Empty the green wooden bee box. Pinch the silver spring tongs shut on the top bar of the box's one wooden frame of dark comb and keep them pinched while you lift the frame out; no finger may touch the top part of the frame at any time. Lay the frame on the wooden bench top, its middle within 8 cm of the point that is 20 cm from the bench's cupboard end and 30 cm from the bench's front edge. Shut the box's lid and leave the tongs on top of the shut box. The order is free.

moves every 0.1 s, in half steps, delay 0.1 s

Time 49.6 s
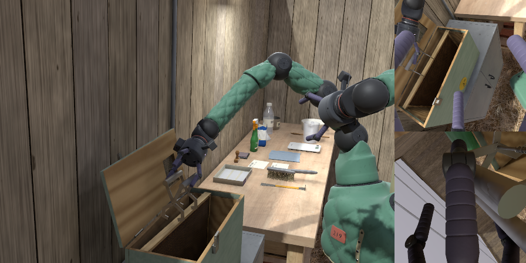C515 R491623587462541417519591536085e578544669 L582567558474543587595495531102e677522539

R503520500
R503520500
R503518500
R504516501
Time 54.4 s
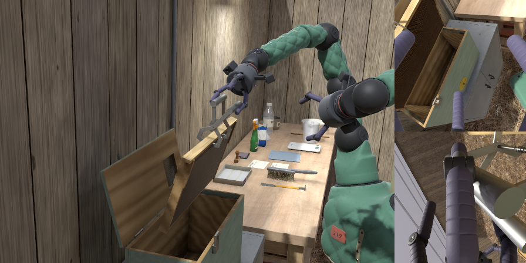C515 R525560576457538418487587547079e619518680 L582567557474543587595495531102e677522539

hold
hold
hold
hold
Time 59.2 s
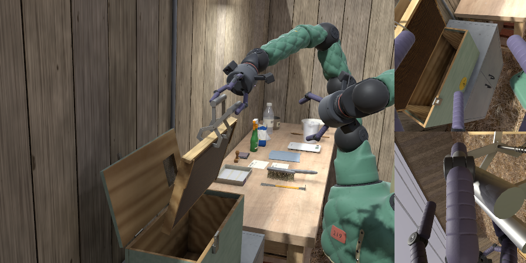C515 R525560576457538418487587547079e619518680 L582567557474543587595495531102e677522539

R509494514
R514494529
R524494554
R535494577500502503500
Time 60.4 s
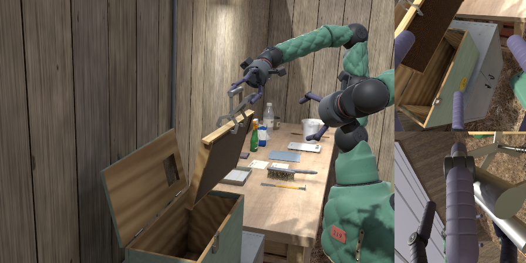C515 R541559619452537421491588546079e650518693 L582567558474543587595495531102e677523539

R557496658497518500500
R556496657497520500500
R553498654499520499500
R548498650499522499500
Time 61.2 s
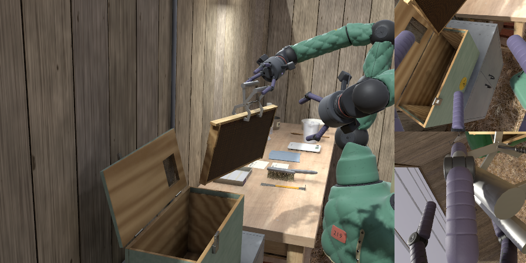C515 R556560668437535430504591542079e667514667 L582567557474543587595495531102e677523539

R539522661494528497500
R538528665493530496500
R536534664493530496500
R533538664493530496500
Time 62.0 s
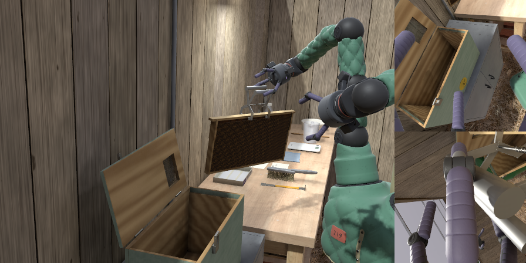C515 R566572719420534451520593531079e637513671 L582567558474543587595495531102e677523539

R526566654491532495500
R524570653491532495500
R523576652491532495500
R521578650491532495500
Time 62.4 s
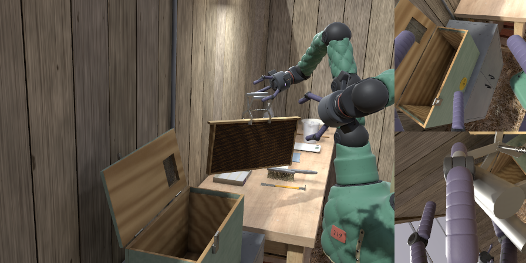C515 R569583743414535463528593523079e632517688 L582567558474543587595495531102e677523539

R519582646491532495500
R519586643491532495500
R519590641493530496500
R518594639493528496500
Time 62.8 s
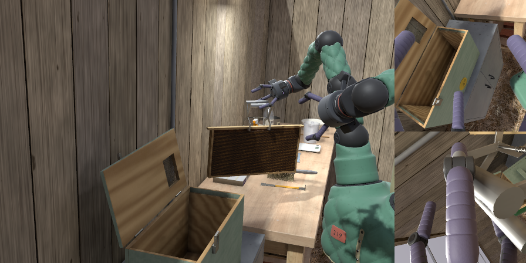C515 R571596766410536476534593514079e630525706 L582567558474543587595495531102e677523539

R518598636493526496500
R517602634493526496500
R517604625493524496500
R515604615496520496500
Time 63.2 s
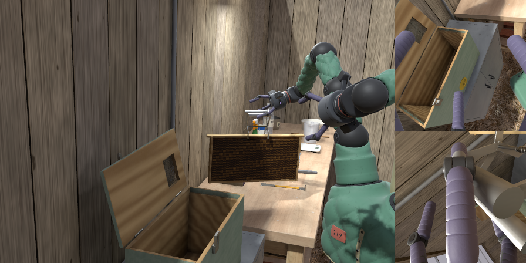C515 R573612788408537487537593506079e631537722 L582567558474543587595495531102e677523539

R513600597496516496500
R510594579497512497500
R510584552499508499500
R510574522503506500500
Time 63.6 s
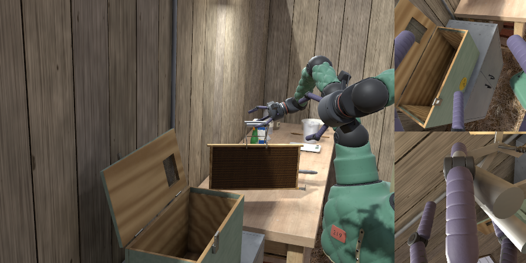C515 R574628804408539494539592502079e631552735 L582567558474543587595495531102e677523539

R508560485510504501500
R509546451518502500500
R510534417526500501500
R511526395531500501500
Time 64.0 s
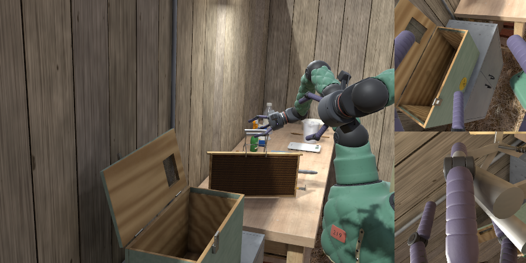C515 R575639802408538499538592508079e631557738 L582567558474543587595495531102e677523539

R511526376537498501500
R512530366540498501500
R514538362543498500500
R514548362543496500500
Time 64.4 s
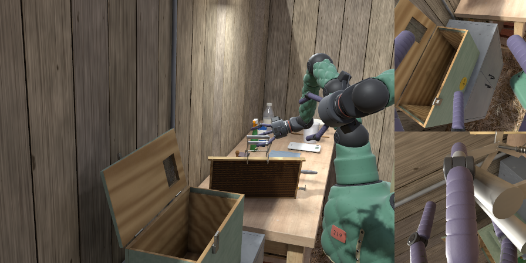C515 R576643783407536508537589528079e630549731 L582567558474543587595495531102e677523539

R514560365543496500500
R513568369541496502500
R513578375541496502500
R510586380541498502500
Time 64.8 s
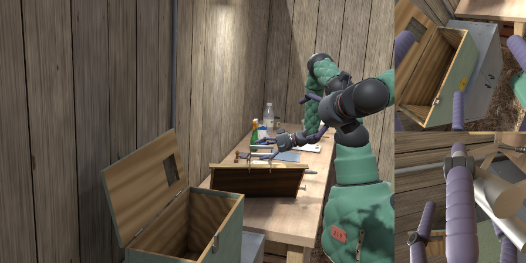C515 R578652762407531517536579550079e630548727 L583567558474543587595495531102e677523539

R508594386538498502500e486596546
R508598392538500502500
R508602398534498501500
R509604406533498502500
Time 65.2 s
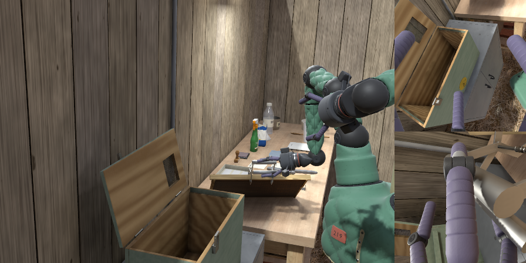C515 R579667744406525524535565568079e628562733 L582567558474543587595495531102e677523539

R508604416527498503500
R507600426523498502500
R506592439518500500500
R506584449516500501500
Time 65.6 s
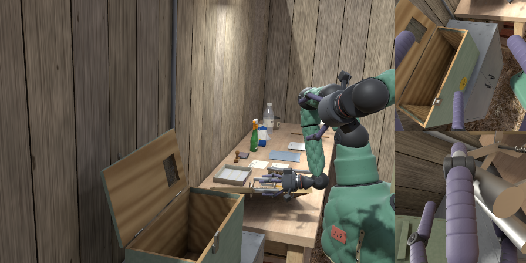C515 R580683731406519527533552579079e625586739 L582567558474543587595495531102e677523539

R505574459514500499500
R507568466511500499500
R506562473510500501500
R506560476508498500500
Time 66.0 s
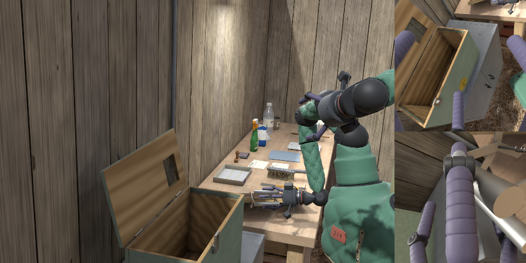C515 R580696725406515530533543584079e624604739 L582567558474543587595495531102e677523539

R505554480506498500500
R505548483506500500500
R504538487503500500500
R504526490
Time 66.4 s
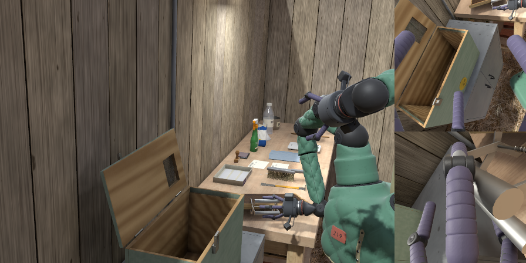C515 R581705722406513530533537587080e624616737 L582567558474543587595495531102e677523539

R504516493497500500500
hold
hold
hold
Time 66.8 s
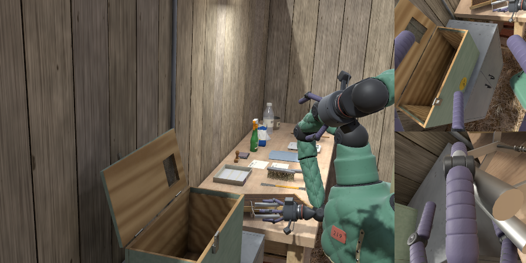C515 R581708721406513530533535588080e623621736 L582567558474543587595495531102e677523539

hold
hold
hold
hold
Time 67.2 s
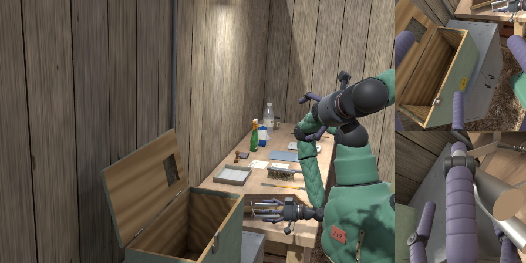C515 R581708721406513530533536587080e623621736 L582567558474543587595495531102e677523539

hold
hold
hold
hold
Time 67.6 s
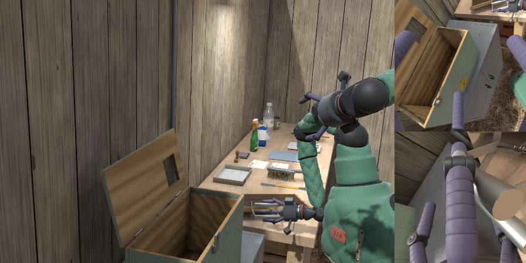C515 R581708721406513530533536587080e623621736 L582567558474543587595495531102e677523539

hold
hold
hold
hold
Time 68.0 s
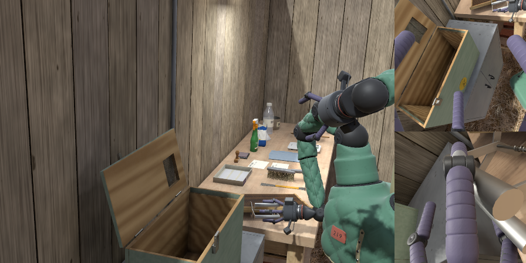C515 R581708721406513530533536587080e623621736 L582567558474543587595495531102e677523539

hold
hold
hold
hold
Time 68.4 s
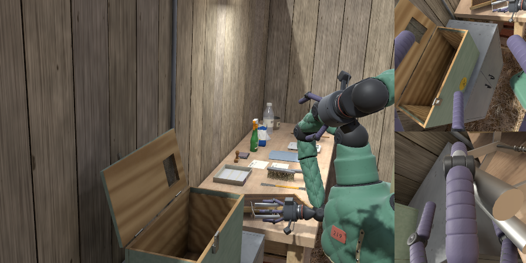C515 R581708721406513530533536587080e623621736 L582567558474543587595495531102e677523539

hold
hold
hold
hold
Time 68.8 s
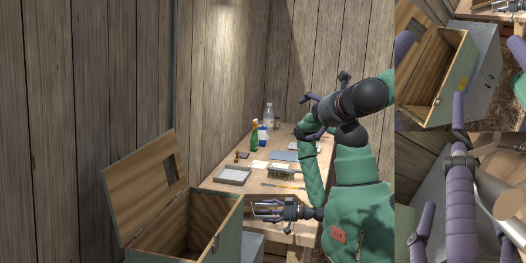C515 R581708721406513530533536587080e623621736 L582567558474543587595495531102e677523539

hold
hold
hold
hold
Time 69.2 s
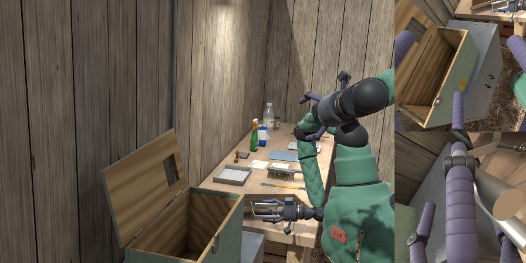C515 R581708721406513530533536587080e623621736 L582567558474543587595495531102e677523539

hold
hold
hold
hold
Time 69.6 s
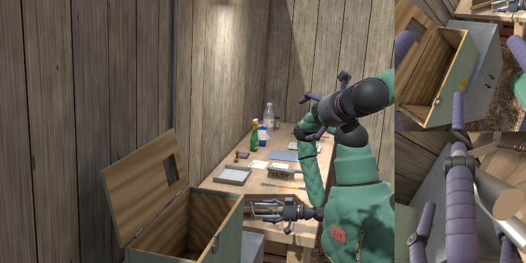C515 R581708721406513530533537587080e623621736 L582567558474543587595495531102e677523539

hold
hold
hold
hold
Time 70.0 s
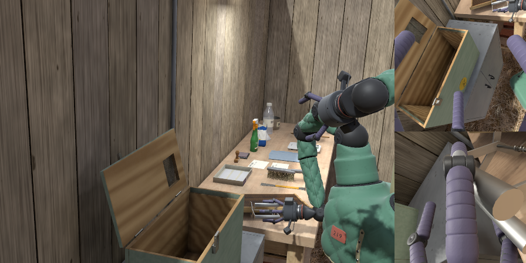C515 R581708721406513530533537587080e623621736 L582567558474543587595495531102e677523539

hold
hold
hold
hold
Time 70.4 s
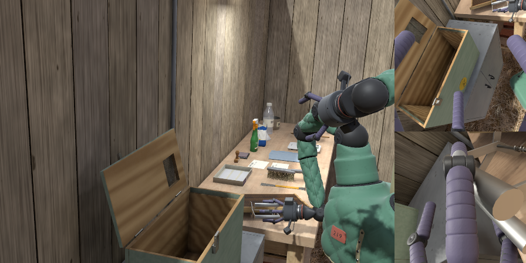C515 R581708721406513530533537587080e623621736 L582567558474543587595495531102e677523539

hold
hold
hold
hold
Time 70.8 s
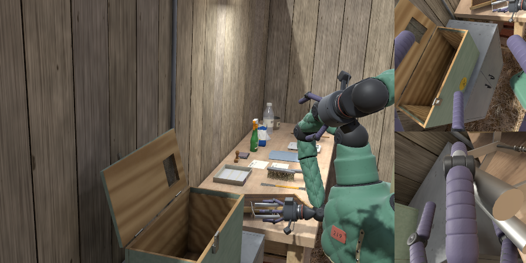C515 R581708721406513530533537587080e623621736 L582567558474543587595495531102e677523539

hold
hold
hold
hold
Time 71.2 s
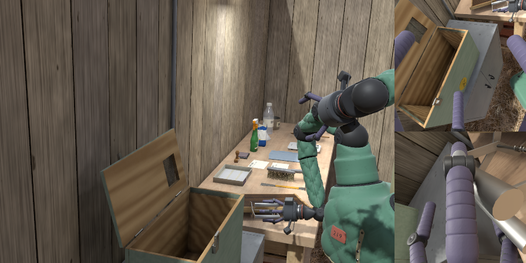C515 R581708721406513530533537587080e623621736 L582567558474543587595495531102e677523539

hold
hold
hold
hold
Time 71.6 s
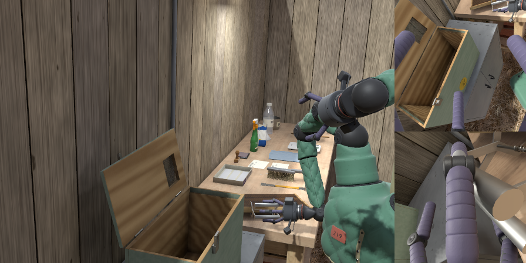C515 R581708721406513530533537587080e623621736 L582567558474543587595495531102e677523539

hold
hold
hold
hold
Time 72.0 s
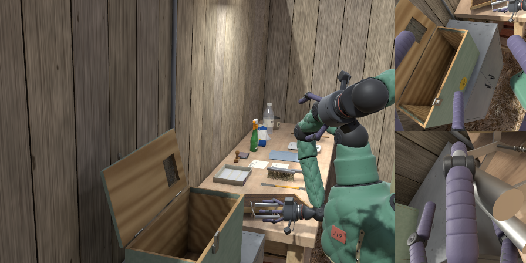C515 R581708721406513530533537587080e623621736 L582567558474543587595495531102e677523539

hold
hold
hold
hold
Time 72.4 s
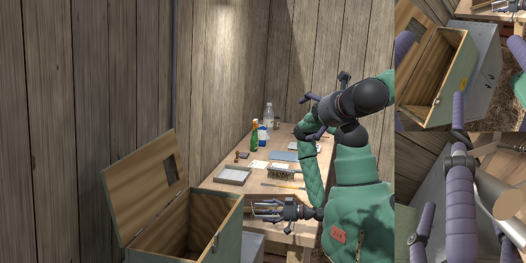C515 R581708721406513530533537587080e623621736 L582567558474543587595495531102e677523539

hold
hold
hold
hold
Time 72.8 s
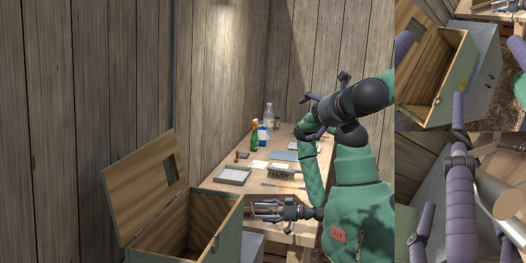C515 R581708721406513530533537587080e623621736 L582567558474543587595495531102e677523539

hold
hold
hold
hold
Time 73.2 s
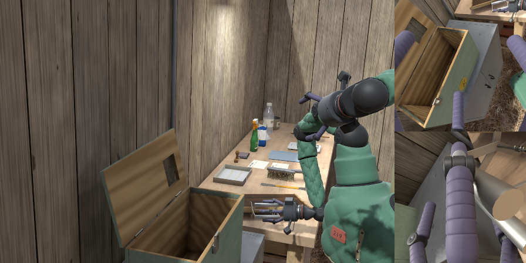C515 R581708721406513530533537587080e623621736 L582567558474543587595495531102e677523539

hold
hold
hold
hold
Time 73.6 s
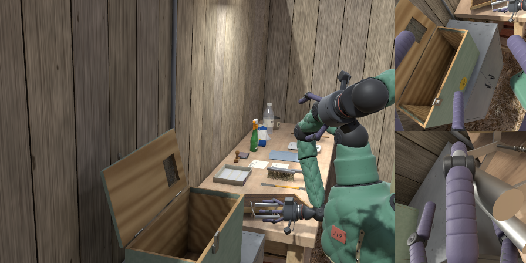C515 R581708721406513530533537587080e623621736 L582567558474543587595495531102e677523539

hold
hold
hold
hold
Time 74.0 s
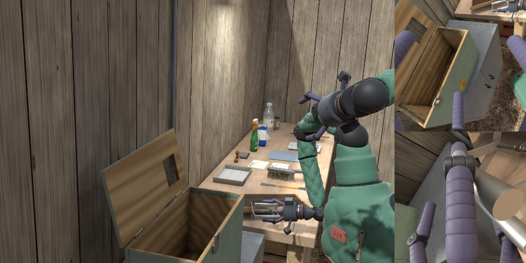C515 R581708721406513530533537587080e623621736 L582567558474543587595495531102e677523539

hold
hold
hold
hold
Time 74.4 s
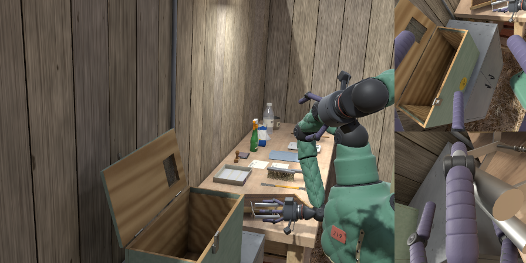C515 R581708721406513530533537587080e623621736 L582567558474543587595495531102e677523539

hold
hold
hold
hold
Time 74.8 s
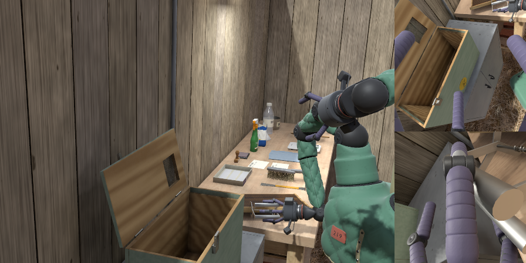C515 R581708721406513530533537587080e623621736 L582567558474543587595495531102e677523539

hold
hold
hold
hold
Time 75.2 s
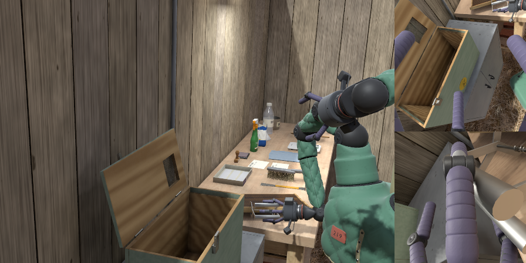C515 R581708721406513530533537587080e623621736 L582567558474543587595495531102e677523539

hold
hold
hold
hold
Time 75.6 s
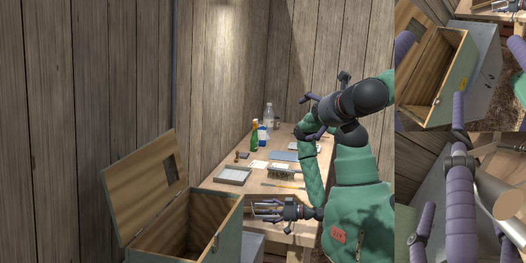C515 R581708721406513530533537587080e623621736 L582567558474543587595495531102e677523539

hold
hold
hold
hold
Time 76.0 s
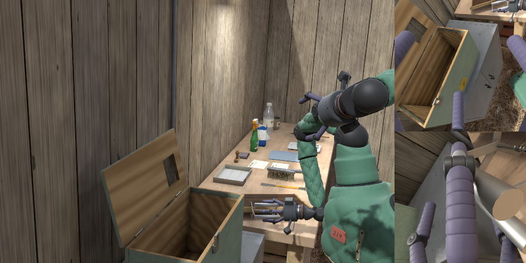C515 R581708721406513530533537587080e623621736 L582567558474543587595495531102e677523539

hold
hold
hold
hold
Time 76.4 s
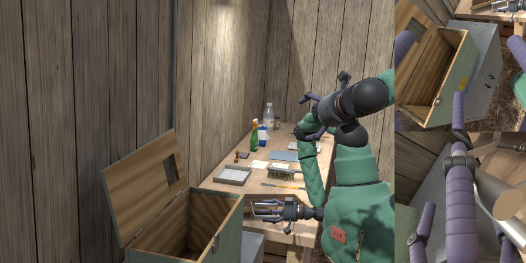C515 R581708721406513530533537587080e623621736 L582567558474543587595495531102e677523539

hold
hold
hold
hold
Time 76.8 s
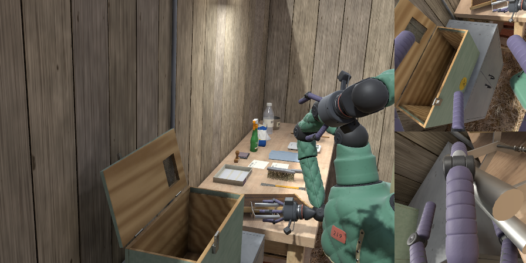C515 R581708721406513530533537587080e623621736 L582567558474543587595495531102e677523539

hold
hold
hold
hold
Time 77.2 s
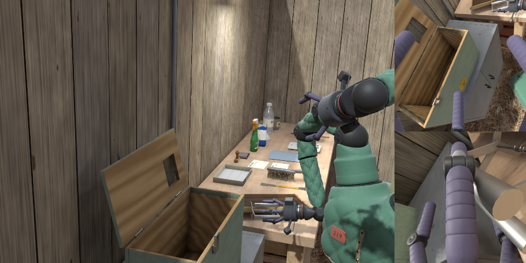C515 R581708721406513530533537587080e623621736 L582567558474543587595495531102e677523539

hold
hold
hold
hold
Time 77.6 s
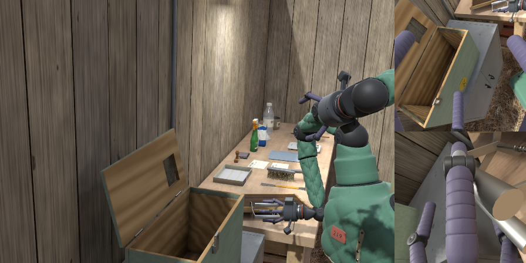C515 R581708721406513530533537587080e623621736 L582567558474543587595495531102e677523539

hold
hold
hold
hold
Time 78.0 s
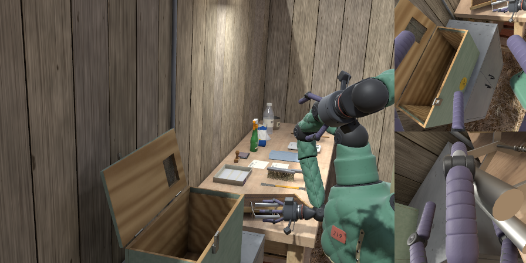C515 R581708721406513530533537587080e623621736 L582567558474543587595495531102e677523539

hold
hold
hold
hold
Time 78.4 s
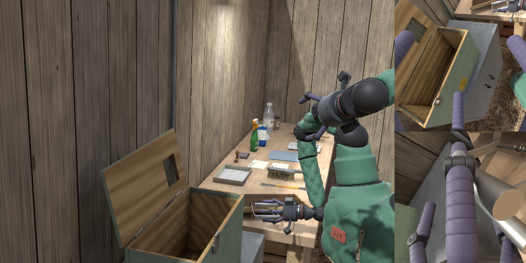C515 R581708721406513530533537587080e623621736 L582567558474543587595495531102e677523539

hold
hold
hold
hold
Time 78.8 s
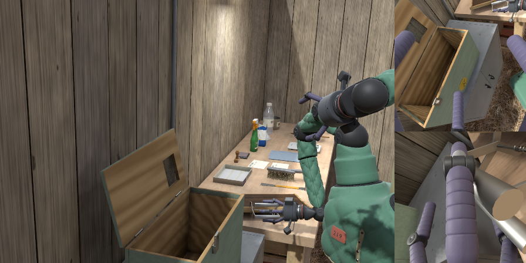C515 R581708721406513530533537587080e623621736 L582567558474543587595495531102e677523539

hold
hold
hold
hold
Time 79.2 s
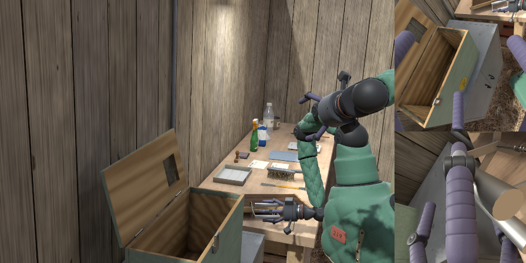C515 R581708721406513530533537587080e623621736 L582567558474543587595495531102e677523539

hold
hold
hold
hold
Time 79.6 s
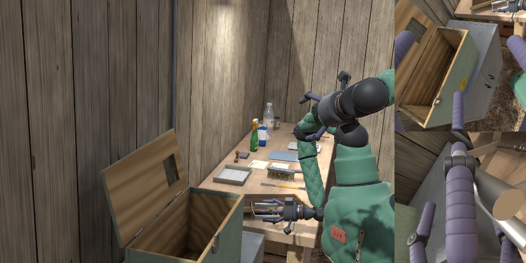C515 R581708721406513530533537587080e623621736 L582567558474543587595495531102e677523539

hold
hold
hold
hold
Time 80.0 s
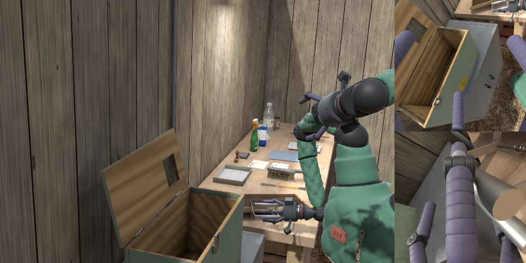C515 R581708721406513530533537587080e623621736 L582567558474543587595495531102e677523539

hold
hold
hold
hold
